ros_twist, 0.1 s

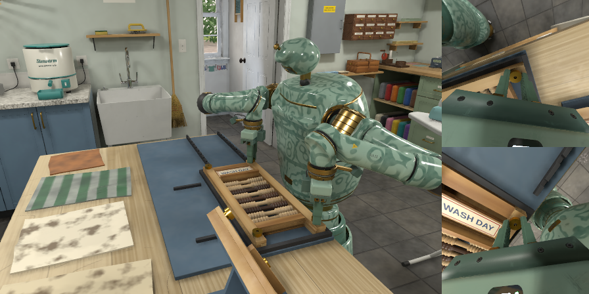R 330 12 936, 1 0 -100, -71 -70 -1, 23. L 328 426 938, -1 0 -100, 55 84 -1, 23. Base. Camera 793 1029 1420, -30 -88 -37, -95 32 -1

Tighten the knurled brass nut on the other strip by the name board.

right_twist: {linear: {x: 0.001, y: -0.001, z: 0.004}, angular: {x: 0.00, y: 0.01, z: -0.70}}
right_gripper: {position: 0.000}
left_twist: {linear: {x: 0.000, y: 0.000, z: 0.000}, angular: {x: 0.00, y: 0.00, z: 0.00}}
left_gripper: {position: 0.000}
cmd_vel: {linear: {x: 0.000, y: 0.000}, angular: {z: 0.00}}
